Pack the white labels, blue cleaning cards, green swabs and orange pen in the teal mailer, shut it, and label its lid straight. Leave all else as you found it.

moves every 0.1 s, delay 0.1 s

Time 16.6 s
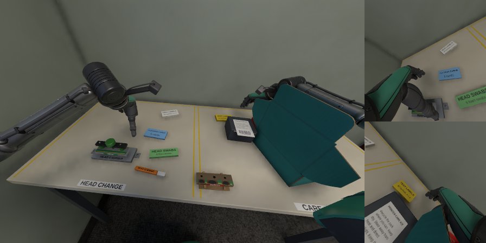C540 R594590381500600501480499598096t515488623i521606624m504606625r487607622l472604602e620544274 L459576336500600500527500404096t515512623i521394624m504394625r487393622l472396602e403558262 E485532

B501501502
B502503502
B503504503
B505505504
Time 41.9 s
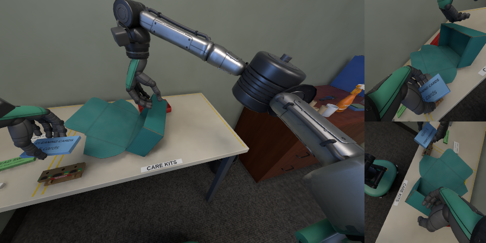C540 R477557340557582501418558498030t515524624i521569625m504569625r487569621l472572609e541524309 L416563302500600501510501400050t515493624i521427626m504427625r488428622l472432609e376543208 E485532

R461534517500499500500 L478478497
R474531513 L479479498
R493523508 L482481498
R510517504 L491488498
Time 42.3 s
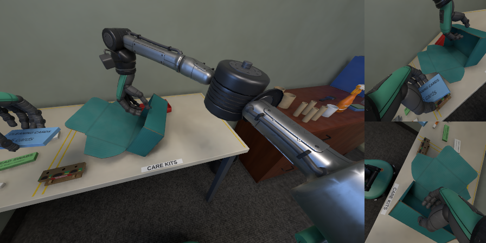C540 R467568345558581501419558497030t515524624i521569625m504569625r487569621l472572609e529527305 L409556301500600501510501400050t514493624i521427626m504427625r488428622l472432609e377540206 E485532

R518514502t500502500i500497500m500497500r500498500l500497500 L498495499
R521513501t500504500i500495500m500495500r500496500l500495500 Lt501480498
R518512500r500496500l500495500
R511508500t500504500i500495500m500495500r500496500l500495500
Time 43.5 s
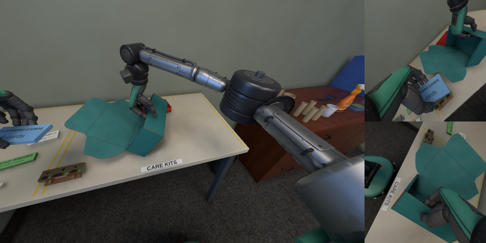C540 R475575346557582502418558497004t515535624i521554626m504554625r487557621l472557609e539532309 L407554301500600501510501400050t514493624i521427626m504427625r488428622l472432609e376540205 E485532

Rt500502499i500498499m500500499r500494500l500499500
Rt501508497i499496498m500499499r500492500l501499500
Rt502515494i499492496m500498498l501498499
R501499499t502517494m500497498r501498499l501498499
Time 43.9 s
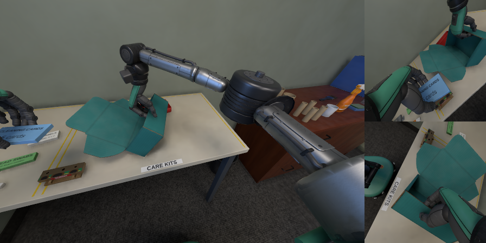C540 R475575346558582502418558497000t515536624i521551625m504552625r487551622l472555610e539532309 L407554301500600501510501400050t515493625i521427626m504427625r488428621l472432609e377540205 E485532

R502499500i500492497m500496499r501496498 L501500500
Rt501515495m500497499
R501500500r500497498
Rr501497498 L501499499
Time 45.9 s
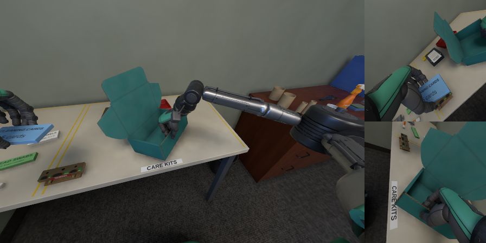C540 R493594336512599495409513540000t515538624i522551625m504551624r488551621l472554609e589548303 L408554301500600501510501400050t515493624i521427626m504427625r487428622l472432609e376540205 E485532

R488505489501519503500 L500500500
R486506489501519502500 Lt499480498m500507498r501501500
R485505491501519502500
R483504492501519501500
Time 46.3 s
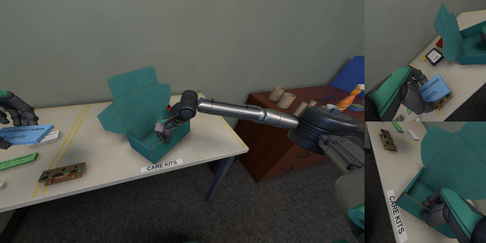C540 R488596331507600494422509562000t515537624i522551625m504551624r488551621l472554609e588549303 L407554301500600501510501400050t515493624i521427626m504427625r487427622l472432609e376540205 E485532

R482503494502519501500
R480503494502519501500i499493497m500496498r500497499l501500500
R480503494501519501500
R480503495501519501500e471503508
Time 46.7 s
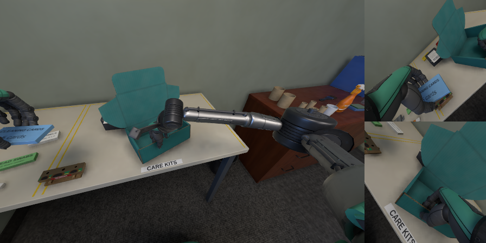C540 R479598328504600495444506583000t515537624i521551625m504551624r487550621l472554609e577552307 L408554301500600501510501400050t514493624i521427626m504427625r488427622l472432609e376540205 E485532

R481503497502517501500e472502507
R483503499502515501500
R484503500502514501500
R486505500502512501500
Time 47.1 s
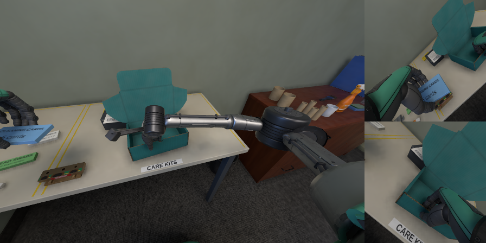C540 R472599328501600497464503593000t515537624i521551625m504551624r487550621l472554609e567554309 L408554301500600501510501400050t514493624i521427626m504427625r488427622l472432609e377540205 E485532

R489507498503509501500
R494507497503506501500
hold
R500502499500501500500
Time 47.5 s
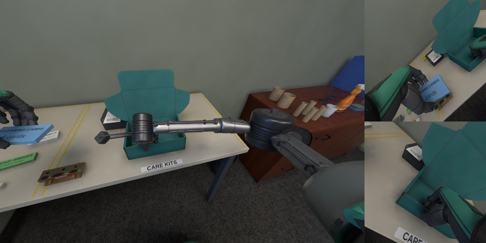C540 R469601328499600501473499596000t515537624i521550625m504551624r487550621l472554609e562555309 L408554301500600501510501400050t514493624i521427626m504427625r488427622l472432609e376540205 E485532

hold
hold
R500501500497500499500t500508497i499497498m500498499r500499499
R500500500494500498500t501500500i500501500m500499500r500499500 Lt501480498r500501500
R500500500t500499500m500501500r500501500l500501500
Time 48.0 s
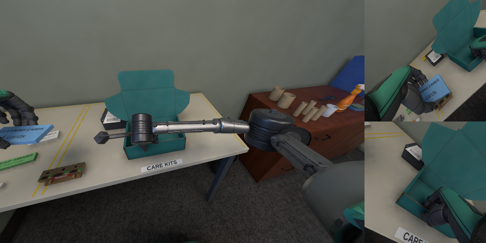C540 R469601328500600498473502596000t515537624i521551625m503551624r487550621l472554609e561555309 L408554301500600501510501400050t514493624i521427626m504427625r488427622l472432609e376540205 E485532

Rt500499500i500502500m500502500r500502500l500502500
Rt500498500i500502500m500503500r500503500l500503500
Rt500498500i500503500m500503500r500504500l500504500
Rt500492500i500511501m500511501r501508500l500509500
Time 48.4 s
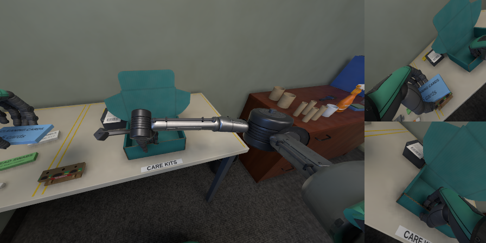C540 R469601327501600495473505596003t515535624i521553625m503553624r487552621l472556609e561555309 L408554301500600501510501400050t514493624i521427626m504427625r488427622l472432609e376540205 E485532

R500497500t500498500i500506501m500505501r500507500l500505500
R500487500t500494500i500509500m500509501r500510500l500509500
R501476501t500495500i500507500m501507500r500510501l500508500
R504470501501499500500t500496500e504485503
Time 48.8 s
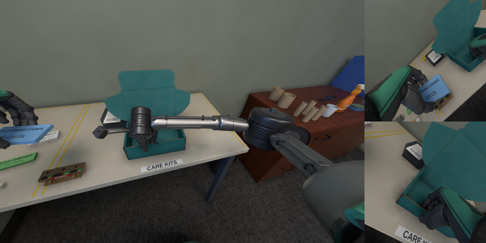C540 R469598327501600495473505596017t515529624i521562625m503562625r487562621l472564609e561555309 L408554301500600501510501400050t514493624i521427626m504427625r488427622l472432609e376540205 E485532

R510470503502498501500e512484502
R526474508504497502500m500502500r500501500e531487499
R543479513506496502500e549491493
R554482516506495502500e560493486
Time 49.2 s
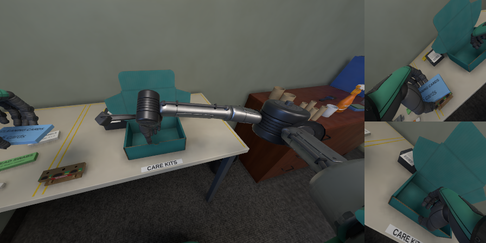C540 R479586331499600501469499595026t515526624i521567626m504567625r487568622l472570609e572548309 L408554301500600501510501400050t514493624i521427626m504427625r488427622l472432609e377540205 E485532

R557482517506495503500e563492479
R557484516506495503500e564492472
R556484516507495502500e560491467 Lt502480498
R556483516508495502500e556489461
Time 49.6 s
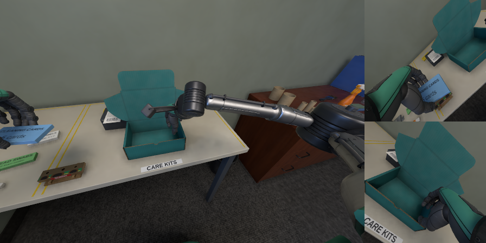C540 R501579338495599510463489592026t515526624i521567626m504568625r487568622l472570609e597545298 L408554301500600501510501400050t514493624i521427626m504427625r488427622l472432609e376540205 E485532

R556484516507495503500e553488455
R556484516507495503500
R554484515506496503500
R544487512505496502500
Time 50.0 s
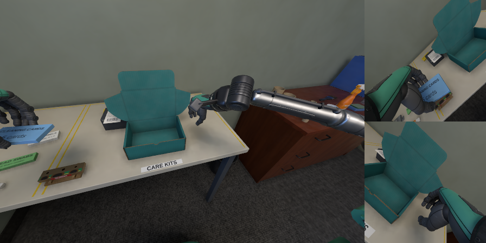C540 R521574344491598519458479588026t515526624i521567626m504568625r487568622l472570609e613541284 L407554301500600501510501400050t515492624i521427626m504427625r488427622l472432609e376540205 E485532

R532490510504497502500
R518495506
R507498502501500500500
hold
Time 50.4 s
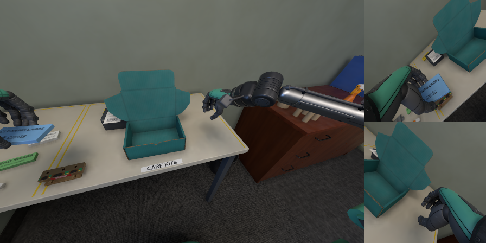C540 R532570347488597523455474586026t515526624i521567626m504568625r487568622l472570609e622538271 L407554301500600501510501400050t515492624i521427626m504427625r488427622l472432609e376540205 E485532

hold
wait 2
E508500
E532499
Lt499480498 E565497
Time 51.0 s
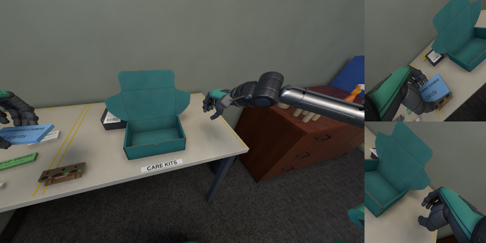C540 R534570347488597523456474586026t515526624i521567626m504568625r487568622l472570609e622538270 L408554302500600501508501400050t515492624i521427626m504427625r488427622l472432609e376540207 E485532

E596495
E611495
E606495
E580496
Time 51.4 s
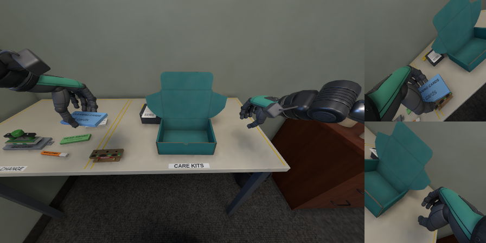C539 R574571328497597526490474596026t515526624i521567626m504568625r487568622l472570609e630538224 L441555330500600501472501404050t514492624i521427626m504427625r488427622l472432609e377540253 E506531

hold
hold
hold
hold
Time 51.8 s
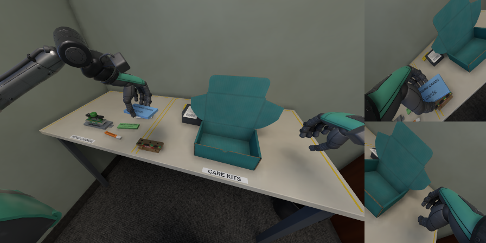C538 R594571310503597526510474596026t515526624i521567626m504568625r487568622l472570609e627539197 L464555340501600501453501412050t514492624i521427626m504427625r488427622l472432609e386541278 E518530

hold
hold
hold
R492491510500501501500 L515507500500499500500
R483482521501502502500 L532515500
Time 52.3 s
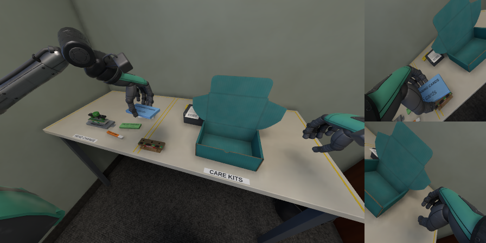C538 R594571310503597526511474596026t515526624i521567626m504568625r487568622l472570609e626539196 L465555341501600501453501412050t514492624i521427626m504427625r488427622l472432609e386541279 E519530

R475473532502502502500 L549524502500498500500
R471469538502503502500 L557527504500497500500
R468464540503504503500e492496561 L561528504500497500500
R467461539503504504500e488491558 L562527505501497500500
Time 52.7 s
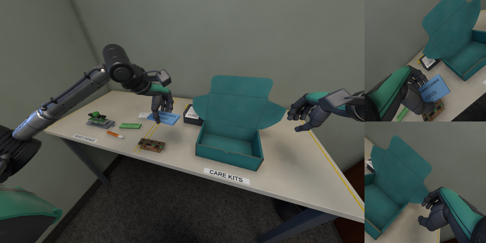C538 R582558325500596528516472595026t515526624i521567626m504568625r487568622l472570609e625540220 L488566342501600500456501410050t514492624i521427626m504427625r488427622l472432609e403554296 E519530

R468460537504504504500 L562527505501497500500
R469460537504504503500 L562527505501497500500
R470462538504505504500 L561529504501497499500
R470464541504505504500 L561530503501497499500t501480498r499501500e551512514
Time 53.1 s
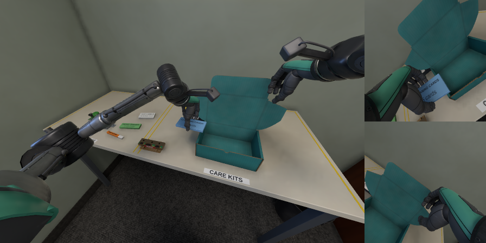C538 R571544339497595532522469593026t515526624i521567626m504568625r487568622l472570609e620537237 L511576344500600501459501409050t514492624i521427626m504427625r488427622l472432609e420560305 E519530

R470470544504505504500e467483546 L559532500500497499500
R470476545503504503500e466484540 L557535499500497500500
R476483539503504503500e470487530 L553540497501497499500
R482491530503503502500 L547545496501498499500
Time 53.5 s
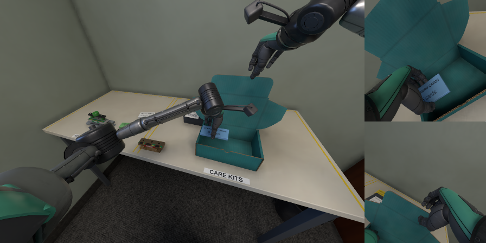C538 R558532356494593536530467590026t515526624i521567626m504568625r487568622l472570609e607530255 L535590344500600501463501407050t515492624i521427626m504427625r487427622l472432609e441565309 E519530

R491495516 L534546497501498499500
R497499506 L521544498500498500500
L509536499
L503526500500499499500t501485499i500508499m500505499
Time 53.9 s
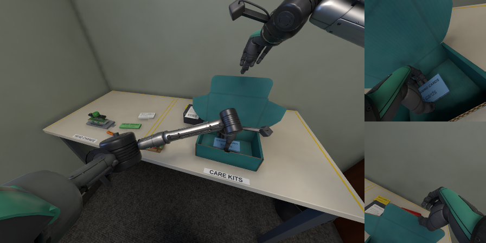C538 R555530363494592538532466588026t515526624i521567626m504568625r487568622l472570609e600528261 L547608343500600501466501406050t515492624i521427626m504427625r487427622l472432609e454571306 E519530

L499514501t500495500i500503500m500502500
L499506500t500501500i500499500m500499500r500499500l500499500
R500499499 Lt500501500i500499500m500499500r500498500l500498500
Lt500501500i500498500m500498500r500497500l500497500
